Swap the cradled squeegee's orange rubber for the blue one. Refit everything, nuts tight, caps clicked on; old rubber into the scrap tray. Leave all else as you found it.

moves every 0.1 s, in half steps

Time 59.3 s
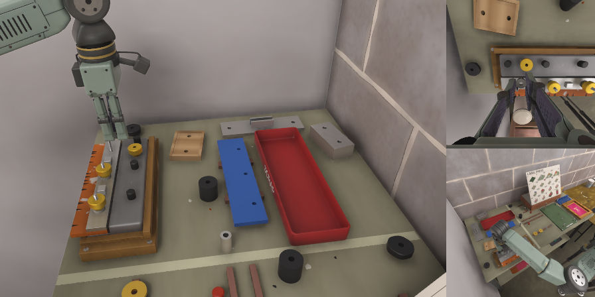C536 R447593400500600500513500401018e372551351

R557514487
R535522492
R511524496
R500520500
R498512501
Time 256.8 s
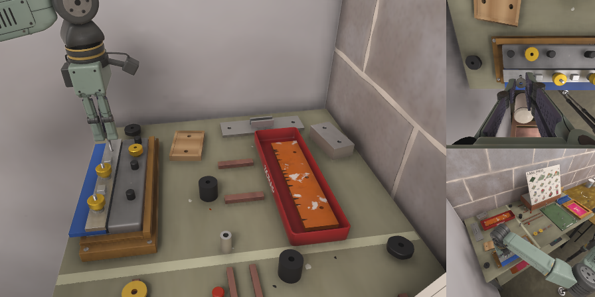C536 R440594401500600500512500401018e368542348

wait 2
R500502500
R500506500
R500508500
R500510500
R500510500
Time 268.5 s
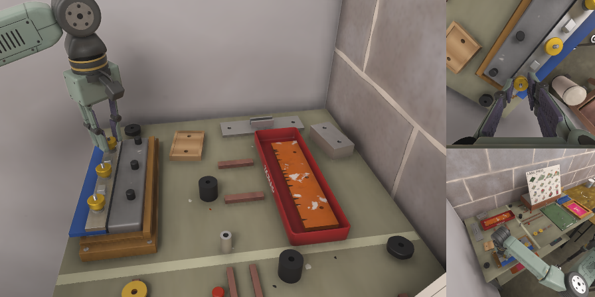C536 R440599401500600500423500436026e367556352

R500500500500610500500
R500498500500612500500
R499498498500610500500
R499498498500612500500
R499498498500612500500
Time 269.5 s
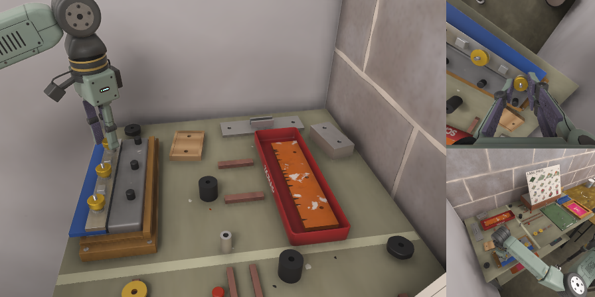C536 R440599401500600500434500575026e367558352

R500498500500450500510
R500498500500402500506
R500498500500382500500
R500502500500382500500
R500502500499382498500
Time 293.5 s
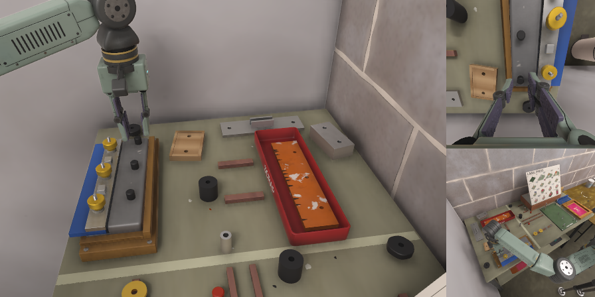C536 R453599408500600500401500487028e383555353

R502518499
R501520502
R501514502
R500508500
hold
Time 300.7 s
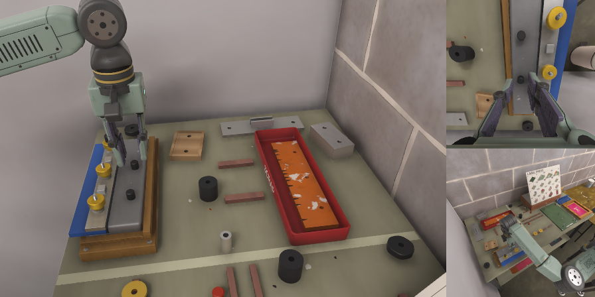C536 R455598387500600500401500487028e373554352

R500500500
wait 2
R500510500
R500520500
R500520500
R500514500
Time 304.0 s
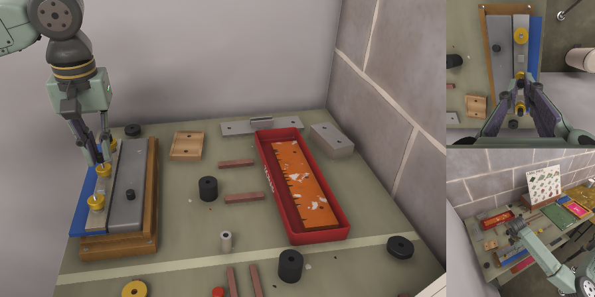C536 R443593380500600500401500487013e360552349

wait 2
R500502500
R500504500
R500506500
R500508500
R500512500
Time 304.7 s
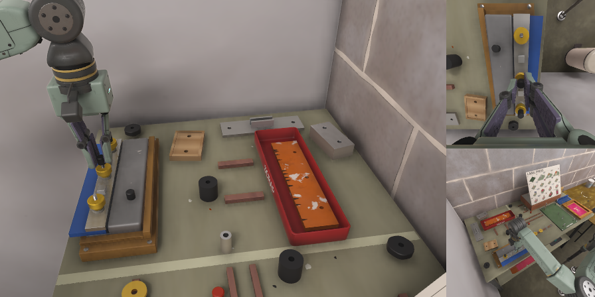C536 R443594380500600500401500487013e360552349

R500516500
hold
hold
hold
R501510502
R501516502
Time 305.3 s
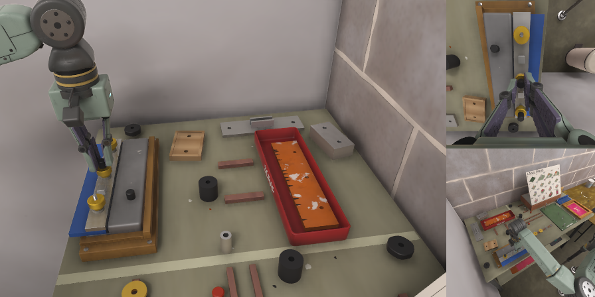C536 R443596380500600500401500487013e360553349

R501522502
R500528500
hold
hold
R501516502
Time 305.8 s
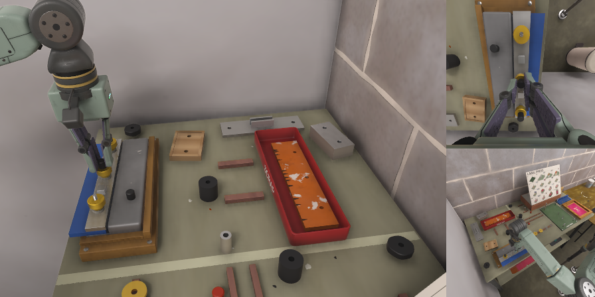C536 R443596380501600501401501487013e360553349

R501506502
R500500500
R500496500
hold
hold
R500496500500500500515
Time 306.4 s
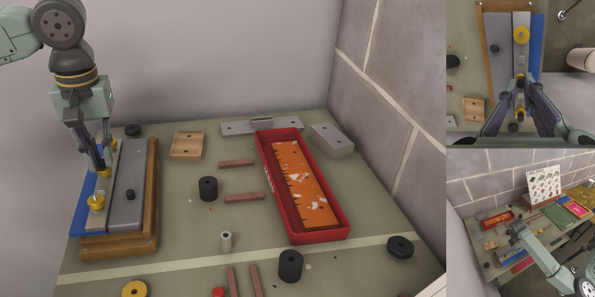C536 R443596380500600500401500487013e360553349

hold
hold
hold
hold
hold
R500494500
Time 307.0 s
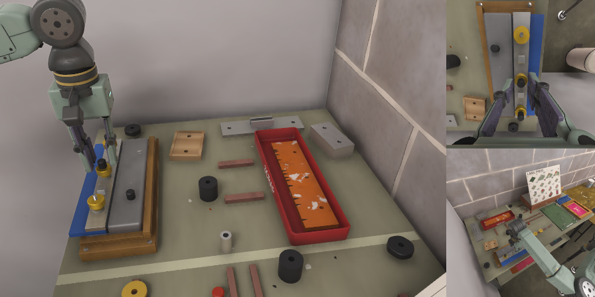C536 R443596380500600500401500487028e360553349

R500484500
R516480486
R543482460
R562496441
R569520435
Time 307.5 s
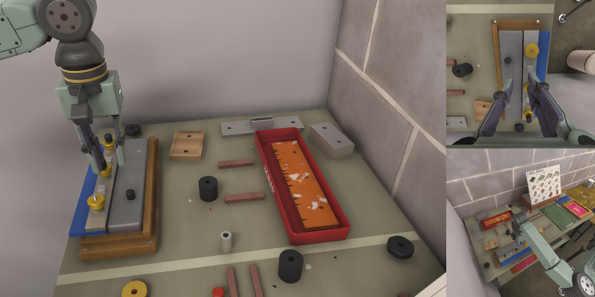C536 R449592374500600500401500487028e366550350

R551532451
R525526479
R505518496
R498512501
R500506500500500500500
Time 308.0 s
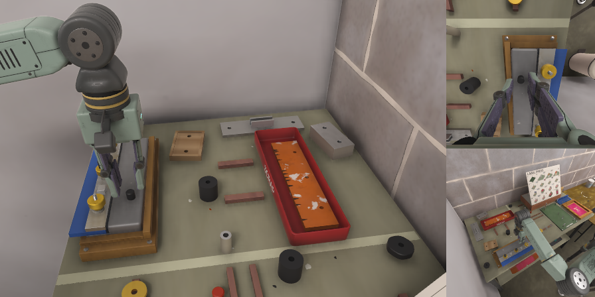C536 R458598366500600500401500487028e370552351

R500502500
hold
hold
R500510500
R500520500
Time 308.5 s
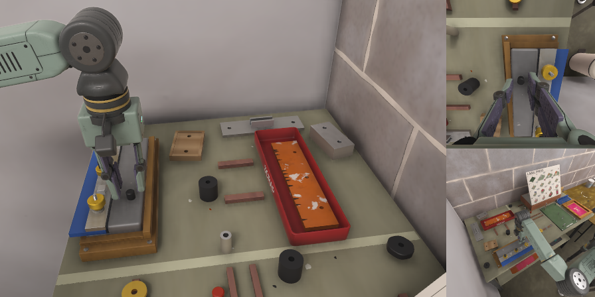C536 R458600366500600500401500487028e370553351

R500520500
R500514500
R500508500
R500504500
hold
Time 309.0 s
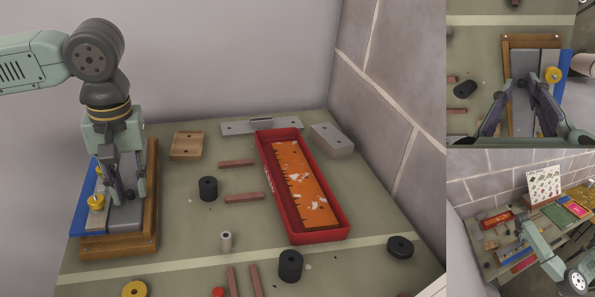C536 R458603366500600500401500487028e369554352

R500500500500500500472
hold
hold
hold
hold
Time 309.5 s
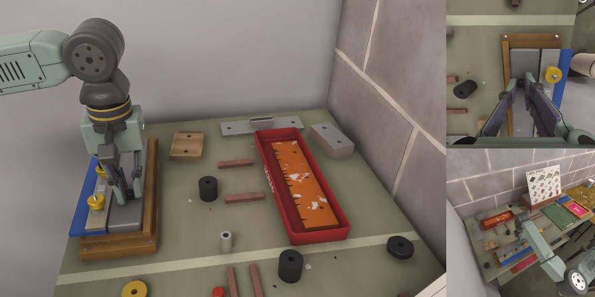C536 R458603366500600500401500487013e370554352

hold
hold
hold
hold
hold
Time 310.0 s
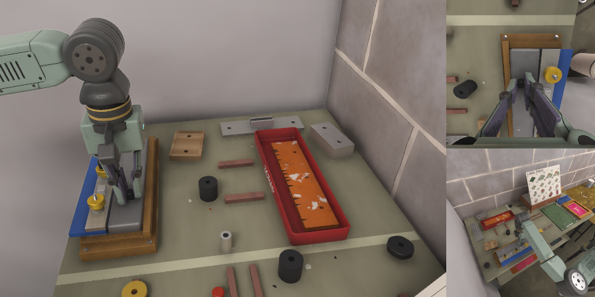C536 R458603366500600500401500487013e370554352

R500490500
R500478500
R500468500
R497466497
R477466487
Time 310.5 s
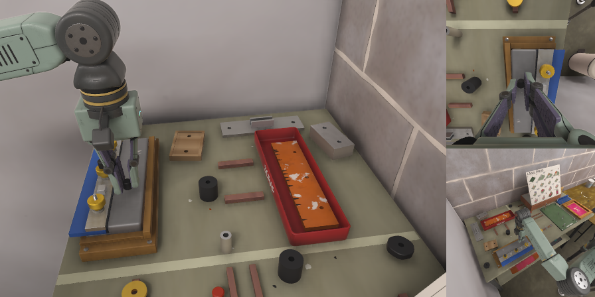C536 R458596366500600500401500487013e370551351

R454472476
R445480468
R447492469
R468500481
R490506495
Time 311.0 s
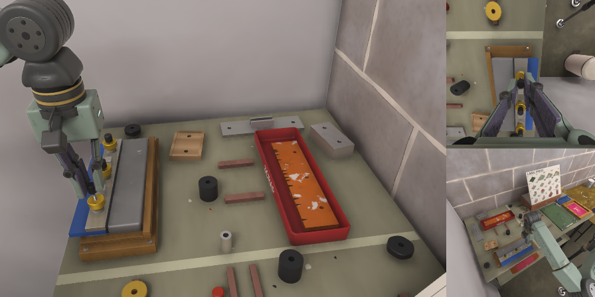C536 R445592359500600500401501487013e357550347

R500506500
R500504500
R500502500
hold
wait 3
R500502500
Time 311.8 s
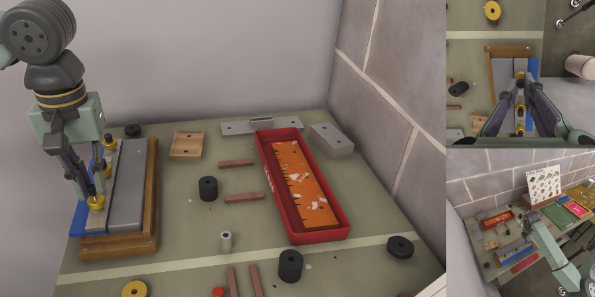C536 R445593359500600500401500487013e358550348

R500506500
R500510500
R500514500
R500516500
R500510500
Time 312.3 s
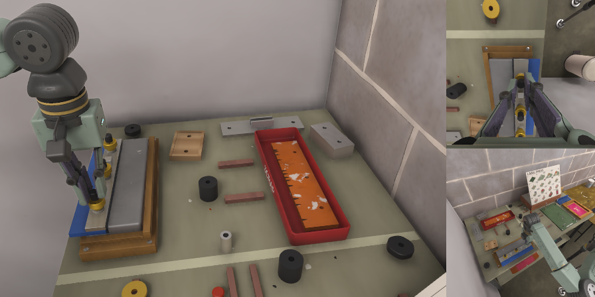C536 R445596359500600500401500487013e357551348

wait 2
R500510500
R501516502
R501522502
R501528502
hold
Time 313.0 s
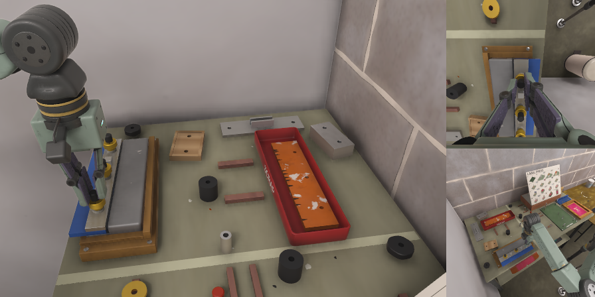C536 R446596359501600500401501487013e357552348

hold
R501516502
R501506502
R501500502
R501496502
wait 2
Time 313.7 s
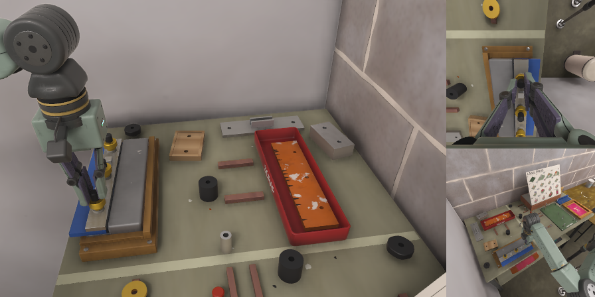C536 R446596359500600500401500487013e357552348

R498496501500500500517
hold
hold
hold
hold
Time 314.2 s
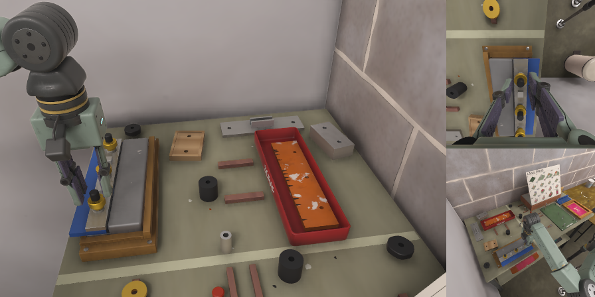C536 R445595359500600500401500487030e357551348

hold
R500494500
R500484500
R496472508
R489464523
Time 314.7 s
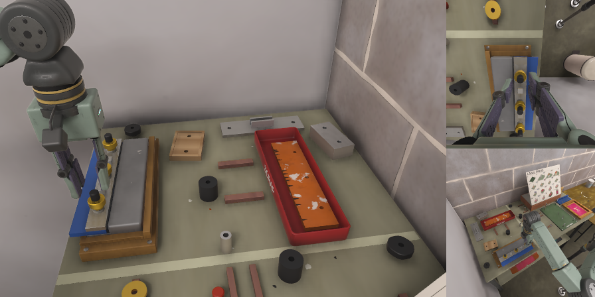C536 R445591360500600500401500487030e357550348

R484454535500500500540
R484444539500500500540
R487452530500500500540
R494478513500500500540
R499496503501500502540
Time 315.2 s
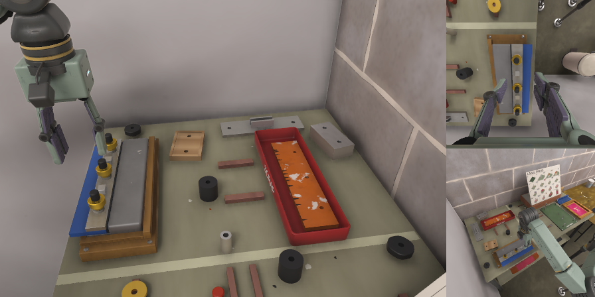C536 R442581368500600499401500487056e358546346

R500502500501500502538
hold
hold
hold
hold
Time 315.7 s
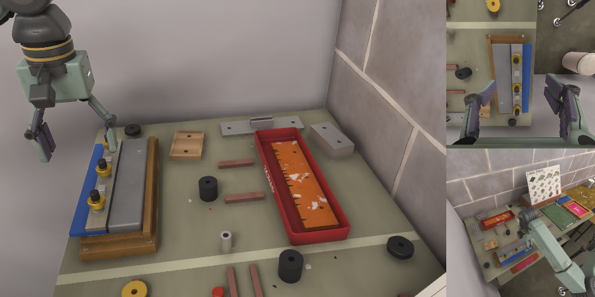C536 R442581368500600500401500487090e358546346

hold
hold
hold
hold
hold
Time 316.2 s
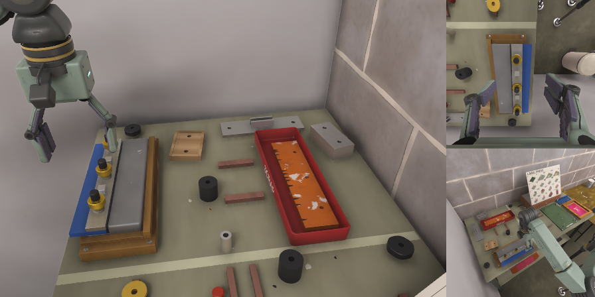C536 R442581368500600500401500487090e358546346

hold
hold
hold
hold
hold
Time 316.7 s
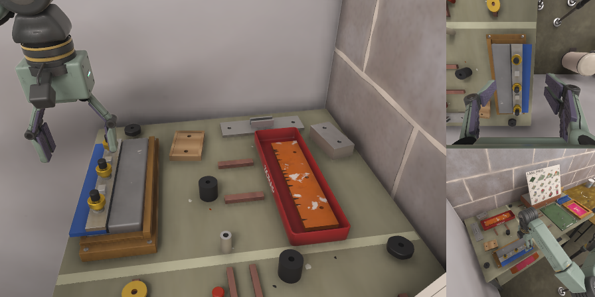C536 R442581368500600500401500487090e358546346

done
